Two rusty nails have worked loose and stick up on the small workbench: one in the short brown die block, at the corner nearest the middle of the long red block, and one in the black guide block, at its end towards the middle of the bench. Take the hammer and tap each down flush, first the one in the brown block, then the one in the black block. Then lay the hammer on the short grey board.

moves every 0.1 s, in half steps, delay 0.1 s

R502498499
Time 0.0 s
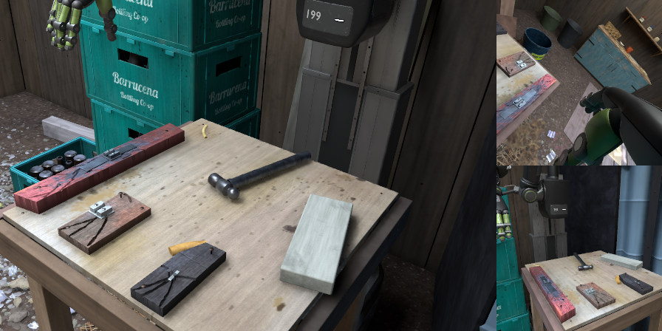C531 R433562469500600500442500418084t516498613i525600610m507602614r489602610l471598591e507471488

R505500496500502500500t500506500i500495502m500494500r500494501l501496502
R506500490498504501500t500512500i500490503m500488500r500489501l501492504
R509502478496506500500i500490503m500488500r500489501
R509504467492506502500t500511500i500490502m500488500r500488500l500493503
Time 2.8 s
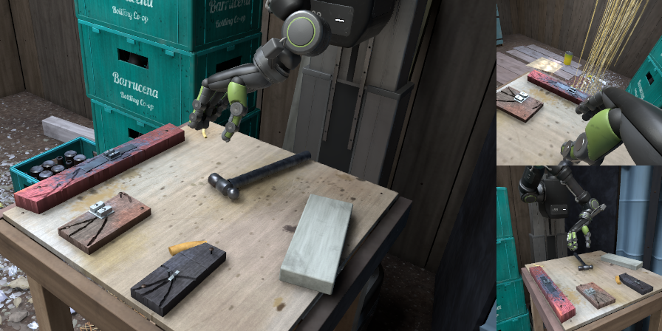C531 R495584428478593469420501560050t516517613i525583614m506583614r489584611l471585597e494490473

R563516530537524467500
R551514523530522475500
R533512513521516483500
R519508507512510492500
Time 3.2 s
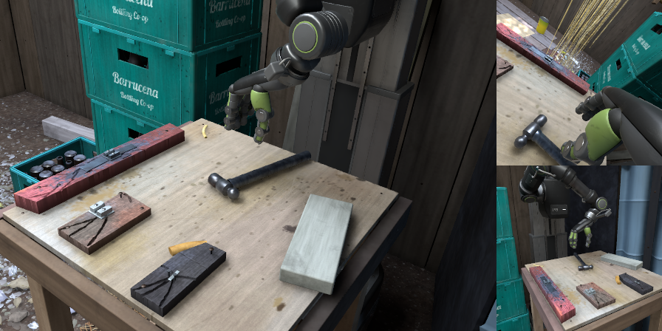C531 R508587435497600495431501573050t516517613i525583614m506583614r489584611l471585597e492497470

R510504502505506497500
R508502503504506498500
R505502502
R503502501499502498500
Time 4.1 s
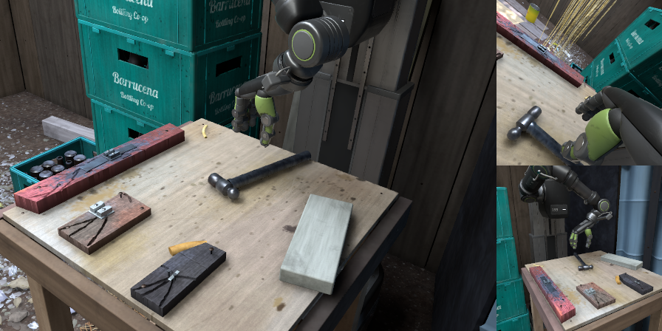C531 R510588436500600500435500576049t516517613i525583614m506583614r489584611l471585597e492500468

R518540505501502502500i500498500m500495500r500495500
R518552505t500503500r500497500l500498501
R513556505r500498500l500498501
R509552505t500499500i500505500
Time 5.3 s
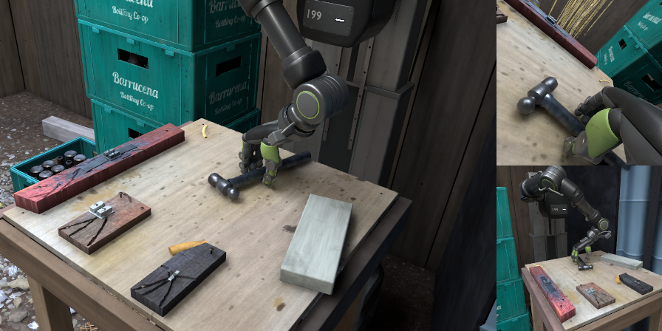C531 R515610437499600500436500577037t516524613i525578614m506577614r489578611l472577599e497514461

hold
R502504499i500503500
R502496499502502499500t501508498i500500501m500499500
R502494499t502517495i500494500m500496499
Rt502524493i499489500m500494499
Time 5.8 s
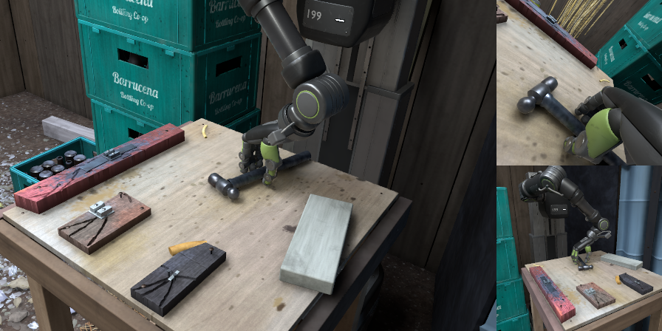C531 R515610437500600500436500577037t516525613i525580614m506577614r489578611l472577599e497514461

Rt499493502i500498500m500501501
Rt499485504
R501500502t500493503i500496500m500500501r500494500l500494501
Rt501515496i500488499m500495499r500490500l500492501
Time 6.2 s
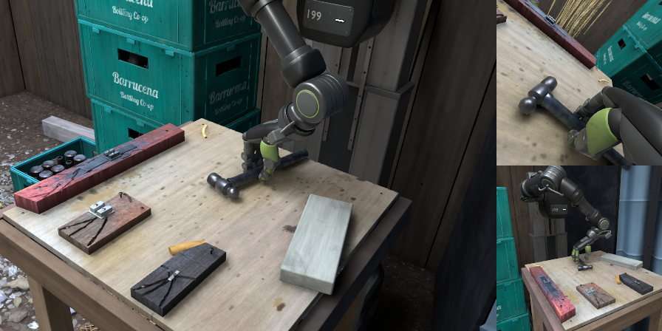C531 R515609437500600500437500577027t517531612i524573614m506575614r489578611l472577599e497514461

Rt503531488i499482497m500491498
Rt499501501i501501500m500496500r500498500l500498500
Rt500492502m500497501r500499500l500495500
Rt501503499i500495499m500499500r500497499l500497500
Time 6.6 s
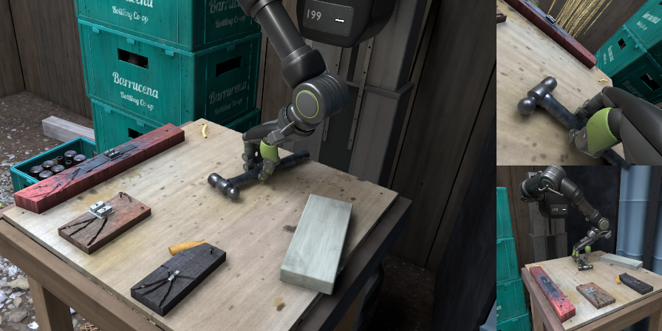C531 R515610437500600500437500577016t516537611i524568613m506570614r489570612l472569599e497514461

Rt502518492i499488497m500496498r500496499l500498500
Rt504531485i498482495m500494497r500495499
Rt504529486
Rt505529485i499483495m500494498l500499500
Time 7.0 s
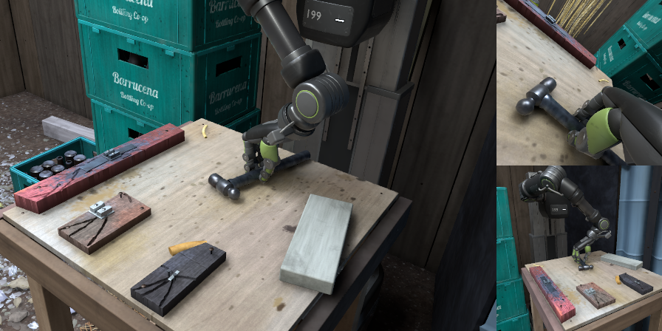C531 R515610437500600500437500577015t516535612i524565613m506567613r489568611l473564599e497514461

hold
Rt506529486r500496499
R502502499
R502504499
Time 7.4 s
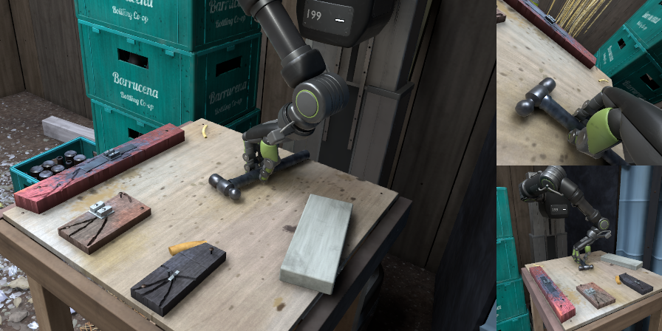C531 R515609437500600500437500577014t516535612i525565613m507567613r489568611l473563599e497514461

hold
hold
R502504499
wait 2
Rt503516494i499492498m500497499r500498500
Rt499500500i500501500m500499500r500500501
Rt500499500i500501500m500501500r500501500l500501500
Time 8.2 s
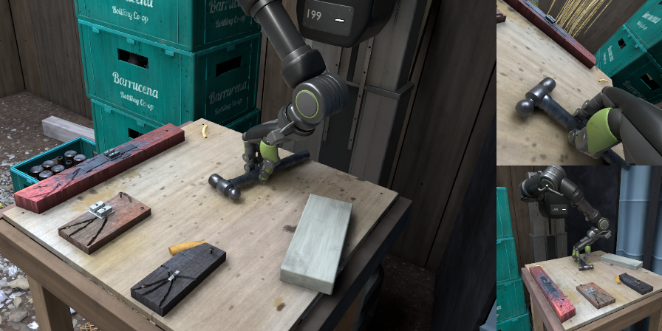C531 R515610437500600500437500577015t516535612i525565613m507567613r489568611l473563599e497514461

Rt500499500i500502500m500502500r500502500l500502500
Rt500500499
hold
Ri500503500m500499500r500499500
Rm500497500l500502500
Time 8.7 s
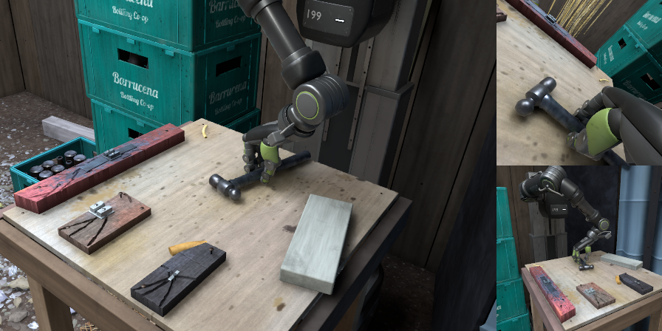C531 R515610437500600500437500577019t516532612i525565613m507569613r489569611l473564599e497514461

hold
Rt501502500i501504501
hold
Rr500501500l500503500
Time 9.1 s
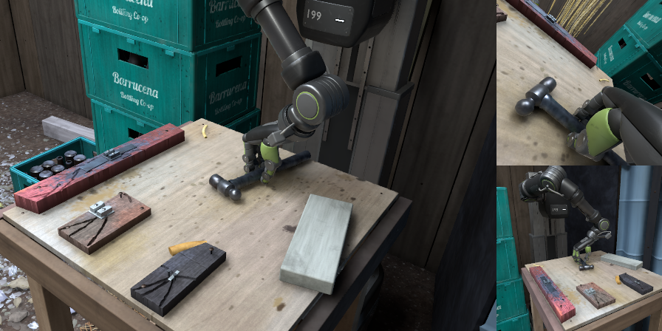C531 R515610437500600500437500577019t516532612i525567613m507567613r489568611l473564599e497514461

Ri500501500
R501496502i500499500
hold
Rt501501500i499501500m499502501r500497500l499502500
Rt501505499i499499500m499501501r500496500l499501500
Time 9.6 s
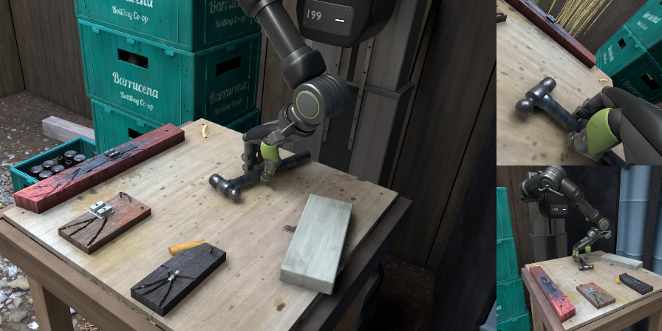C531 R515610437500600500437500577020t516532612i526569614m507567613r489569611l473565599e497514461

Rt501506499m499500500
R500500500t500505500i500499500m500498500r500499500
Rt500502500m500499500r500498500l500501500
Rt500501500i500501500
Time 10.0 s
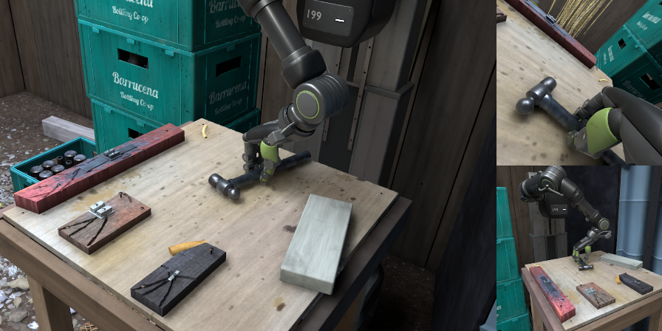C531 R515610437500600500437500577018t516533613i525568613m506568614r489567612l473564599e497514461

Rt501503499i500499500m500499500
Rt502514495i499494499m500496499r500496499
R500502500t503525489i499489498m500493498r500494499
Rt504531485i499486496m500492497r500493498
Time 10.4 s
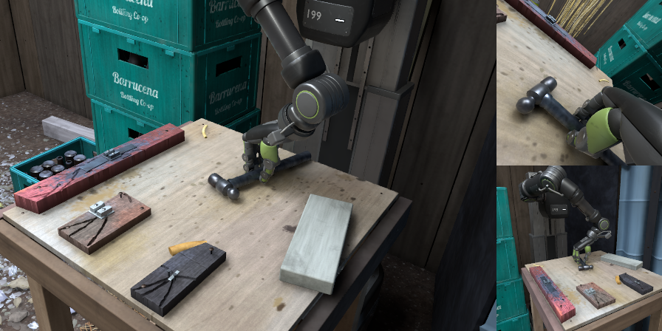C531 R515610437500600500437500577016t517534612i524566613m506567614r489567612l473563599e497514461

Rm500492497
Rt505531485i499485496m500491497l499500500
R501500502
hold
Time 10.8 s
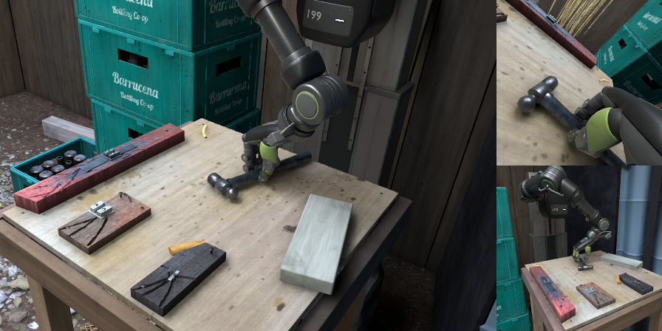C531 R515610437500600500436500577014t516536612i525566613m507566614r489566612l473562599e497514461

hold
hold
R502496499
R502488499
R499476498
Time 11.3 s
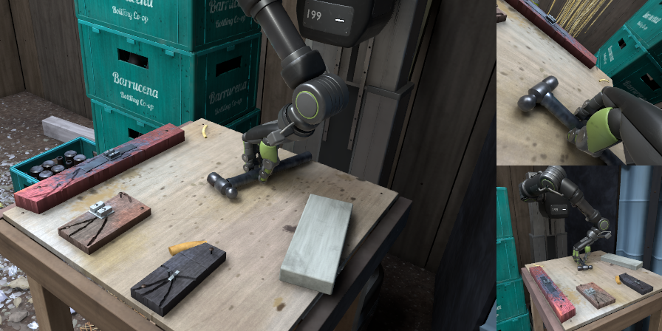C531 R515610437500600500437500577014t517536612i525566613m507566614r489566611l472561599e497514461

R496464497
R494456496
R492452493
R489456492
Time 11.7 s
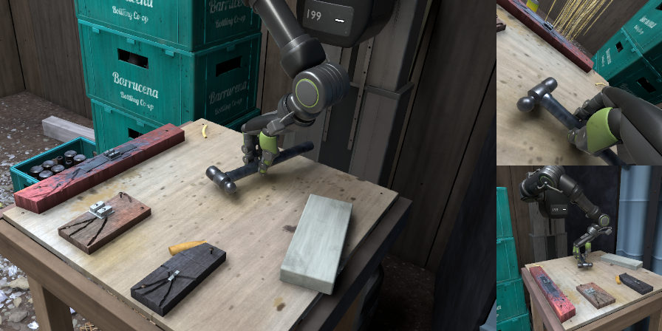C531 R514604436500600500437500577014t517535613i525566613m507566614r489566611l472562599e495510462

R489464490
R492478493
hold
hold
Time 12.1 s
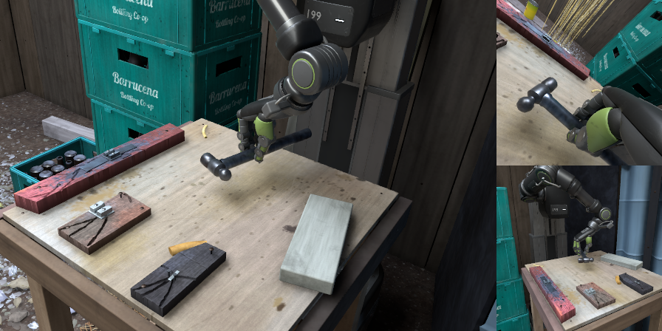C531 R512597434500600500437500577014t517535613i525566613m507566614r489566611l472562599e494507464

hold
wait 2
R504496503
Rt504530484m499491497r500495499l500501500
hold
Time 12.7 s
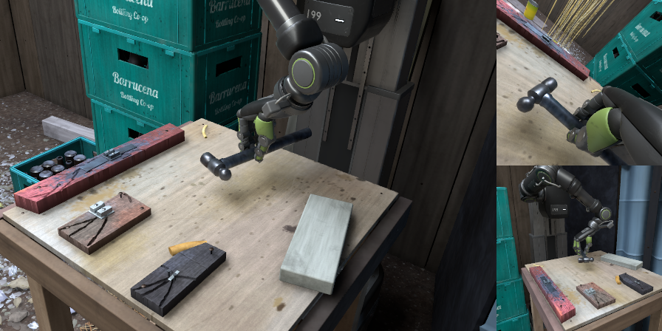C531 R512597435500600500437500577014t517535613i525566613m507566614r489566611l472562599e494507464

hold
R501510502
R503522501
R504534503
R504538505e513518490
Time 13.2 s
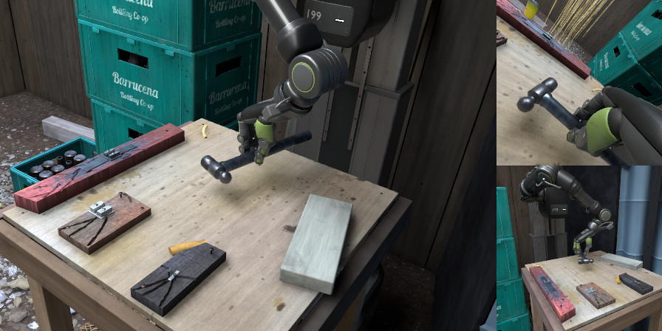C531 R512600435500600500437500577014t517536612i525566613m506566614r489566611l472562599e494508464

R504536505498500501500
R504530503
R503524501
R501520502t502523490i499488497m500493498r500496499l500501500
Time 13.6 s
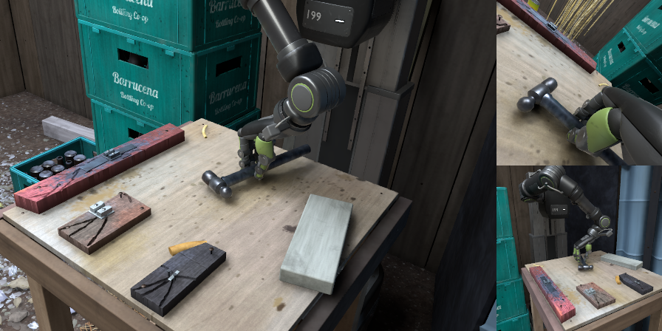C531 R513608435500600500437500577014t517536612i525566613m506566614r489566611l472562599e496512462

R501510502t501508497i500496499m500498499r500499500l500501500
Rt500499500i500501500m500501500r500501500
Rt500498500i500501500r500501500l500502500
Ri500501500m500502500r500501500l500503500
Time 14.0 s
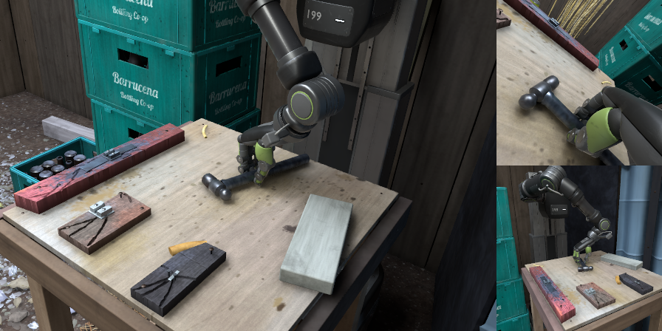C531 R513610435500600500437500577016t517535612i525567613m506567614r489566612l473561599e497514461

Rr500501500
hold
Rt500502500i500502500m500499500r500497500l499505500
Rt500509498i499498500m500498500
Rt501517494i499494499m500496499
Rt503526489i499488498m500493498r500496499
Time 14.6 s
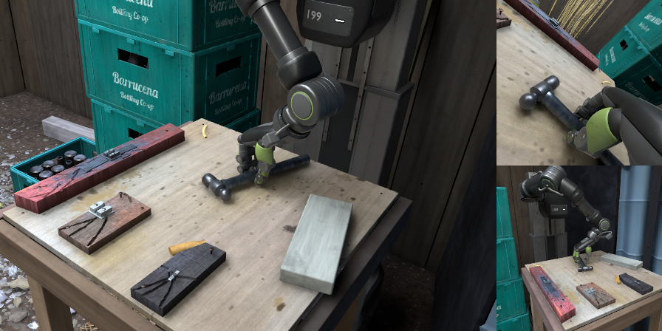C531 R513610435500600500437500577017t517535613i525569614m506567614r489566612l473563599e497514461

Rt504528486i499487497m500491497
Rt504528486i499486497m500490497r499492498l499502500
Rt504529485i499485496m500489497l499501500
R502502499
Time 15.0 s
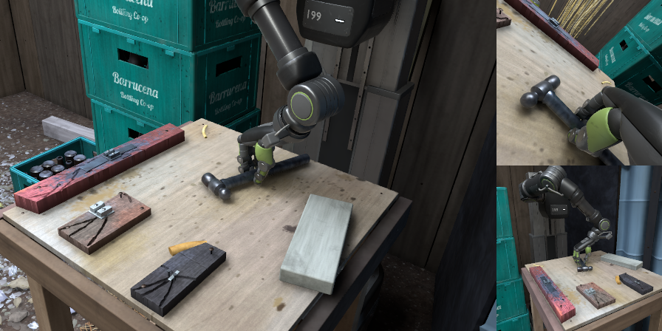C531 R513610435500600500436500577014t517537612i524567613m507566614r489566612l473563599e497514461

Rr500493498
hold
hold
R502496499
R501488497
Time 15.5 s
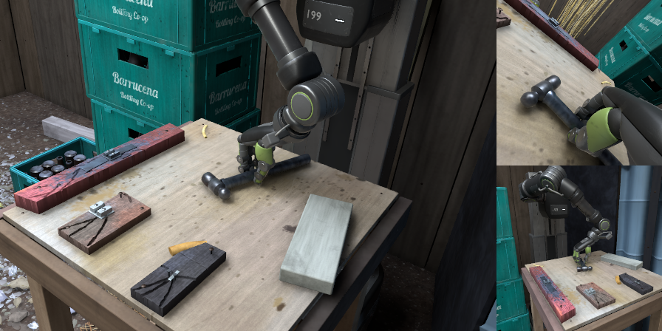C531 R513610435500600500436500577014t517536612i524567613m507566614r488565612l472561599e497514461

R499476498
R496464497
R494456496
R492452493
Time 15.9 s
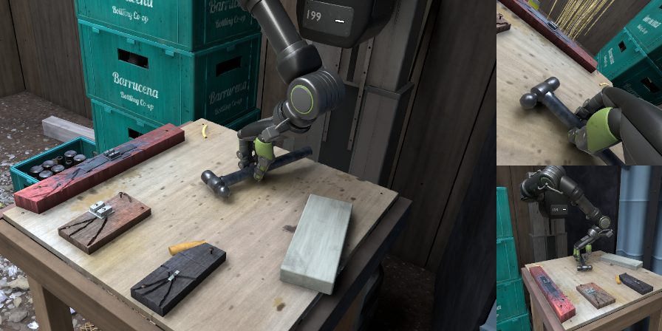C531 R512606435500600500436500577014t517536612i524567613m507566614r488565611l472562599e496512462

R489456490
R489464490
R493478494
hold
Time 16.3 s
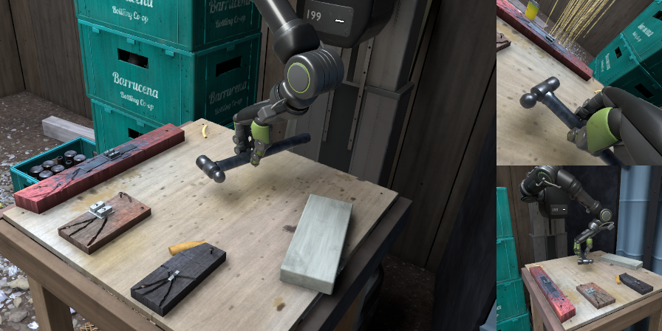C531 R510598433500600500437500577014t517536612i524567613m507566614r488565611l472562599e494507464

hold
hold
R503484501
R503468501
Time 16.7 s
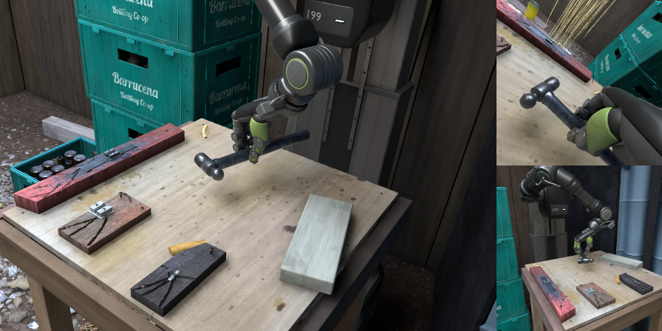C531 R509597433500600500437500577014t517536612i524567613m507566614r488565611l472562599e494507464

R500446500
R500434500496502502500
R504438498481508507500
R506452499462516513500
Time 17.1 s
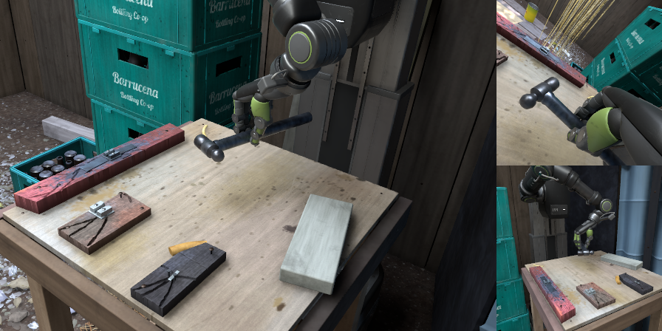C531 R509587432500600498437501578014t517536612i524567613m507566614r488564611l472563599e493501467

R506468499448522516500
R505478497442526514500
R505486496441526510500
R501488493441526506500
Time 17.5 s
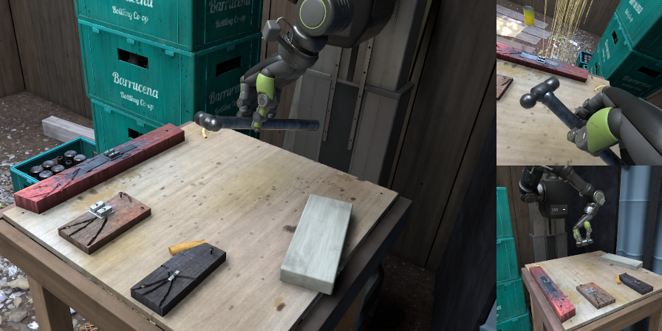C531 R510581431487592463449526582014t517537612i524567613m507566614r488564611l472563599e492491474

R498490490439528502500
R492492488440528500500t505529485m499489496r500495499e515464526
R486494484441530497500
R478494477445534495500
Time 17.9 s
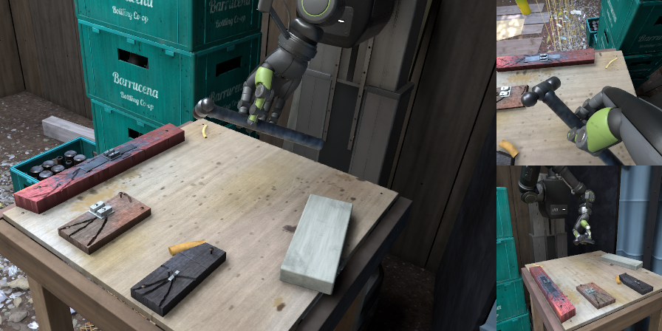C531 R508579427476569431463559572014t518537612i524568613m507566614r488564611l472563599e493483480

R468496469446538494500
R456498463447542496500
R444502462448542498500
R439504460451540499500t502527486i499483496r500495499
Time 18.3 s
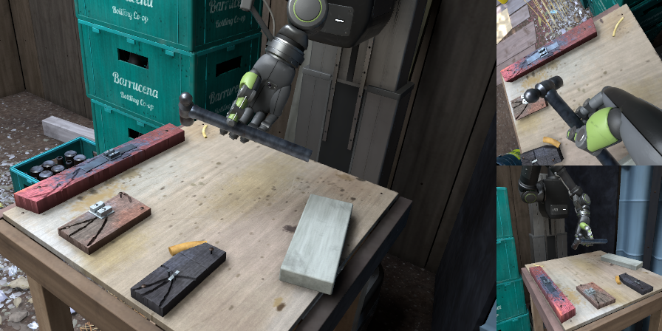C531 R500578420457540419483584551013t519538612i524569613m507566614r488563611l472563599e496481481

R436508459448536498500
R436510462446534499500
R440510466450530497500i500482496r501498499
R445510468454526495500
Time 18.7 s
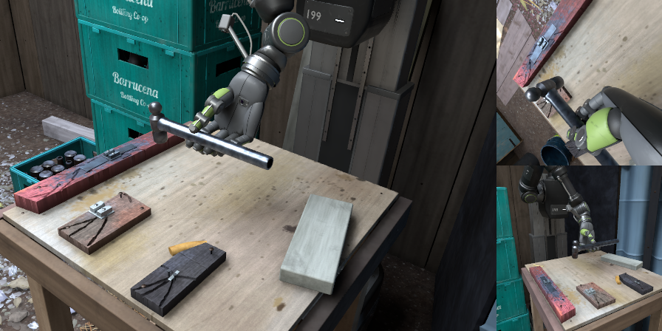C531 R487580412437512423494598520014t519538612i524569614m507566614r488563612l472563599e497485476

R454508473464518495500
R464508480473512495500t501527486r500495499
R476504487486506498500
R486502493493502499500
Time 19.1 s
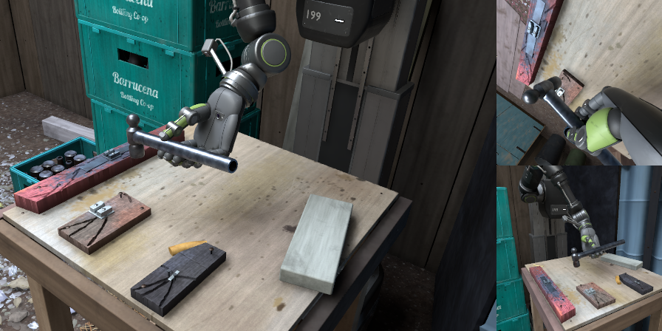C531 R477582407429498430500600497014t518537612i525569614m507566614r489564612l472563599e492492473

Rr500497499
hold
R501496502
hold
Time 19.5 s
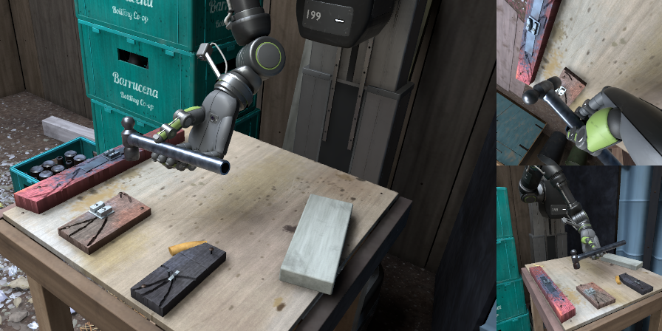C531 R476582406429497430500600495014t518538612i525569614m507566614r489564612l472563599e491493473

Ri498483496m499488495r500495498
R503498501
R502496499502500504500
R501488493505500511500
R499478485510500522500
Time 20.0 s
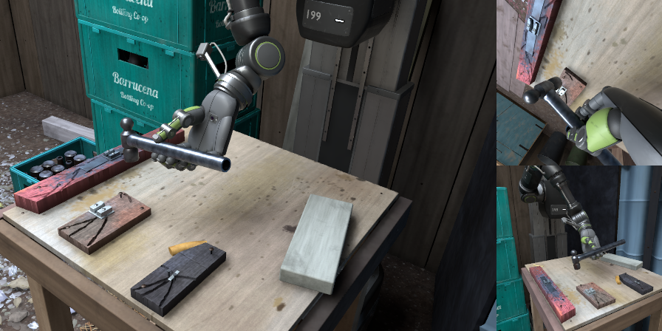C531 R476582406429497430500600495013t518538612i524569614m506566614r489564611l472563599e491493473

R497464475514500533500
R495458471517500541500
R494460474516502539500t501527487r500497499
R494490483511502524500
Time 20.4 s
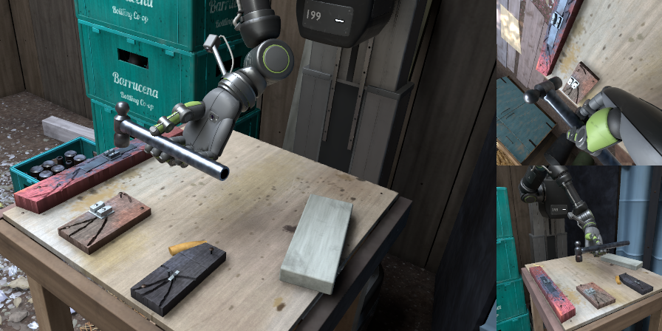C531 R475576401430488429479598504013t518538612i524569614m506566614r490564611l472563599e498493469

R489608492496502473500
R486712502485502430500e431616480
R493626508493502457500e464566488
R504452505505498515500e521468503
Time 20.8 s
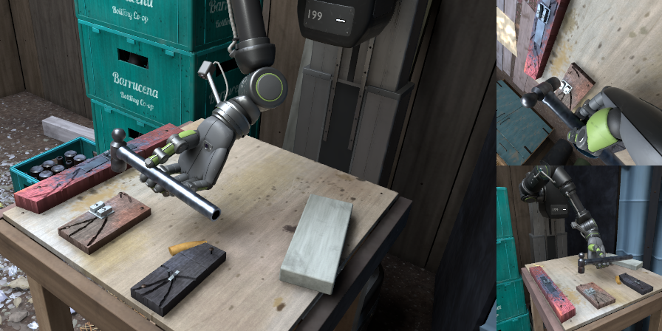C531 R473595399428497430492600504014t516537612i524568613m506566614r490565611l472563599e494506464

R516396501506498532500t506529485i499488497m499489496l500499500e536442505
R512442503504500518500e520470504
R503490501
Ri500484496r499496499l500501500
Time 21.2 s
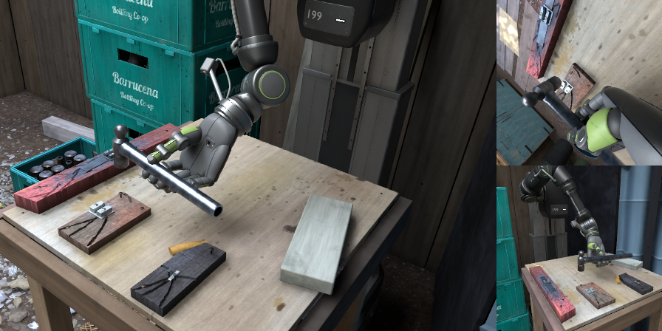C531 R474586399429492430483598506014t516537612i524568614m506566614r490565611l472563599e498500465

R498498501
R504488503500500504500t502526487i499482496m500488495
R504476503500498509500
R503460501503498516500
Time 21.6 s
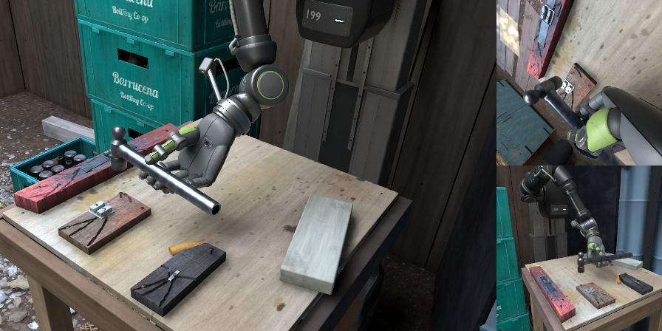C531 R473586399429492430482598507013t517538612i525569614m505566614r489565611l472563599e498500465

R503444501504498522500
R505440502503498525500e506480508
R505446502501500522500e495488509
R499522503497500495500e477522498
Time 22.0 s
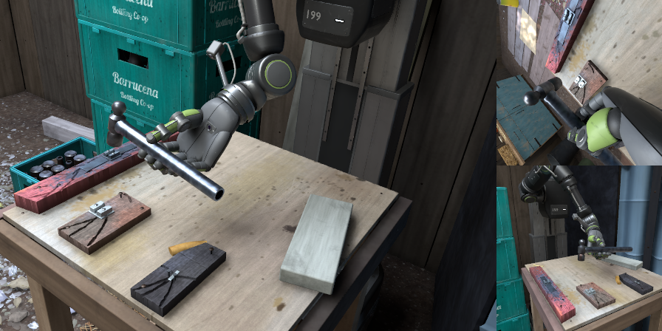C531 R474577399432484428469595508014t516537612i523569614m505566614r489564611l472563599e500496466

R488662503487502444500e441588488
R487684506488502437500e441598488
R500492504502500504500t504528485i500484496e506494499
R514314498514498562500e561400513
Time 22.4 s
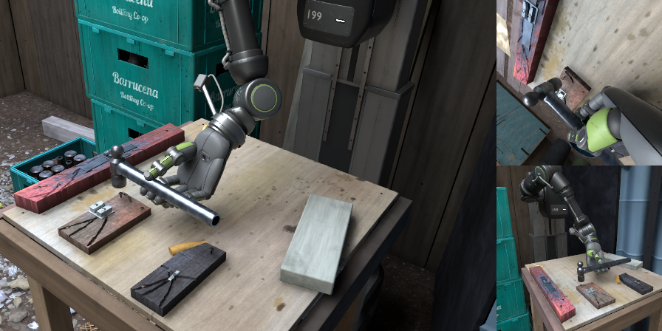C531 R472598400429496430492600503014t516537612i523568613m505565614r489564611l472563599e492509465

R521332501513498556500
R509474505504500509500
R487652502489502450500t505530485i499488497m501490496r500497499
R479712503484504428500
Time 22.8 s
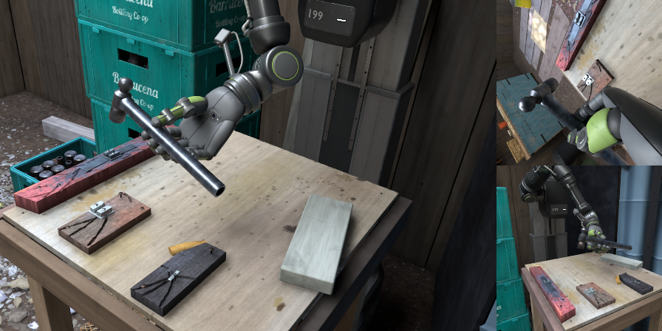C531 R475574400433482428466594508014t515535612i524566613m505565614r489564611l472563599e499496467

R494582507496502473500e480540494
R510424502505498524500e529454502
R518400500506498531500e535442503
R511456504504500514500
